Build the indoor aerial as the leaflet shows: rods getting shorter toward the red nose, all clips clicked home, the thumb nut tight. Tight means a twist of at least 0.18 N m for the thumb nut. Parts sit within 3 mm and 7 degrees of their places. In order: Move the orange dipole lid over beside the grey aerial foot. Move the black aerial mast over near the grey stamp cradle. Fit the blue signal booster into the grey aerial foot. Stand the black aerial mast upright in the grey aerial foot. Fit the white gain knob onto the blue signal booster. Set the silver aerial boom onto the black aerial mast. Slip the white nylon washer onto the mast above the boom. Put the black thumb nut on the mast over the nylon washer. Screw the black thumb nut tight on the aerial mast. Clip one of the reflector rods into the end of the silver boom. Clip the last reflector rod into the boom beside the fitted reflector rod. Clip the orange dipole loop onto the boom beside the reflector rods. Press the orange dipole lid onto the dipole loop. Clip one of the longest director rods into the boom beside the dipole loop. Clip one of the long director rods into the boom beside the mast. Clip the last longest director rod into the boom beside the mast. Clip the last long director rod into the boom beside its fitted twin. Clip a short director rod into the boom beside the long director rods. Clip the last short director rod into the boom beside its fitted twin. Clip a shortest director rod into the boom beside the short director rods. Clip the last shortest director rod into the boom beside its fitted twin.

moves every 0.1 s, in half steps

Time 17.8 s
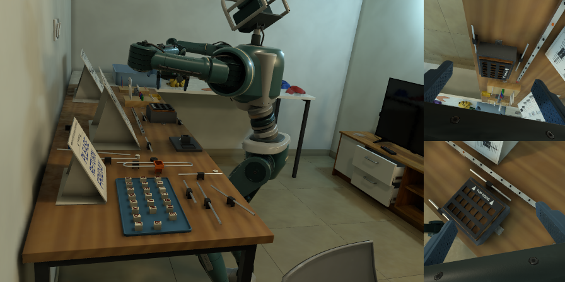C518 R438580753475576441408500539110e522539760 L463580670491582557401500483110e446537567

hold
L492498500498488494460
L485494498499476488460
L480492497499470484460
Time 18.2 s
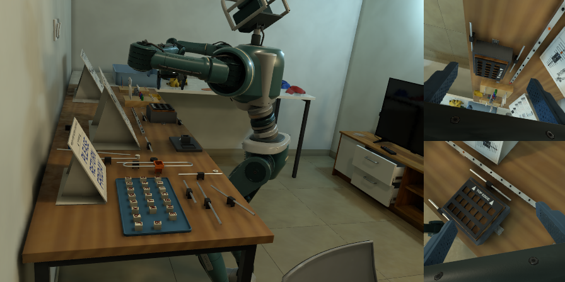C518 R438580753475576441408500539110e522539760 L461579670489583555404506472092e446537568

L478492496501466481460
L478492496501464481463
L478492496501466481500
L478492496501466481500
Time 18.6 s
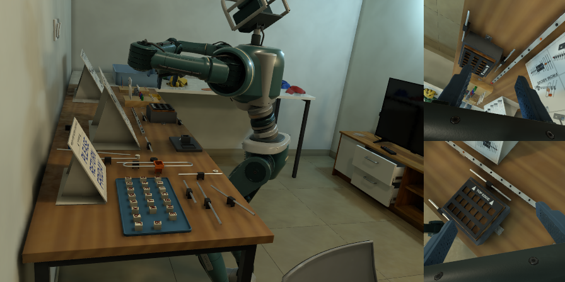C518 R438580753475576441408500539110e522539760 L456577669487584553416518450056e446537568

L477492494501466481500
L477492494501466483500
L479492494499464484500
L480492495499464484500e500488500
